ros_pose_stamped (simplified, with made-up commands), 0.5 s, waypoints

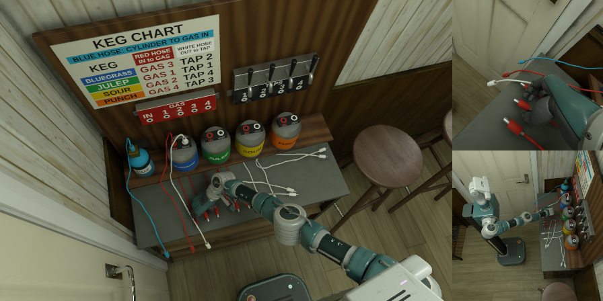R 504 227 775, -12 -1 -99, -16 99 1, 25, tips 13 26 124, 24 67 125, 6 66 124, -10 40 66, -21 39 59. Base. Camera 188 232 2057, 41 -12 -91, -29 -96 0
pose: {position: {x: 0.5039, y: 0.2267, z: 0.7747}, orientation: {x: 0.081, y: -0.995, z: -0.001, w: 0.059}}
gripper: {position: 0.0254}
thumb: {thumb_x: 0.0132, thumb_y: 0.0265, thumb_z: 0.1242}
index: {index_x: 0.0235, index_y: 0.0675, index_z: 0.1253}
middle: {middle_x: 0.0062, middle_y: 0.0663, middle_z: 0.1244}
ring: {ring_x: -0.0098, ring_y: 0.0397, ring_z: 0.0660}
little: {little_x: -0.0212, little_y: 0.0389, little_z: 0.0594}
base: {forward: 0.0000, left: 0.0000, turn_left: 0.000}

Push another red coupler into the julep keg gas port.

pose: {position: {x: 0.5025, y: 0.2246, z: 0.7708}, orientation: {x: 0.080, y: -0.995, z: 0.003, w: 0.060}}
gripper: {position: 0.0262}
thumb: {thumb_x: 0.0162, thumb_y: 0.0265, thumb_z: 0.1242}
middle: {middle_x: 0.0065, middle_y: 0.0679, middle_z: 0.1255}
ring: {ring_x: -0.0099, ring_y: 0.0400, ring_z: 0.0664}
little: {little_x: -0.0210, little_y: 0.0389, little_z: 0.0595}
base: {forward: 0.0000, left: -0.0001, turn_left: 0.000}
